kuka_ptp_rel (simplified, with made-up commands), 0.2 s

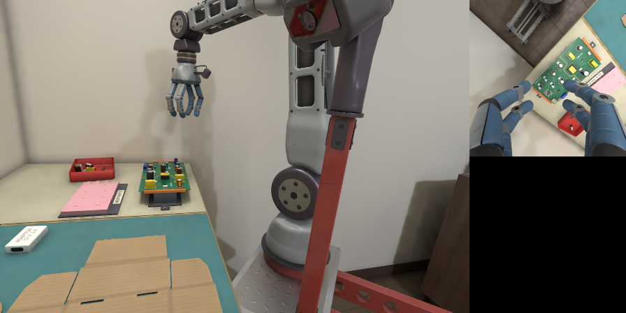R joints 9 1 100 0 78 -98, 740 -69 1040, 0 0 -100, 3 100 0, 51, tips 18 -34 147, 18 33 147, -18 33 146, -18 -33 147. Torso joints 226. Base. Camera 224 591 1129, 43 -87 -26, -88 -46 8

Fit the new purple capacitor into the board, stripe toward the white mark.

PTP_REL {A1 0.05, A2 0.02, A3 -0.05, A4 0.00, A5 0.03, A6 -0.05}
GRIP(60.1)
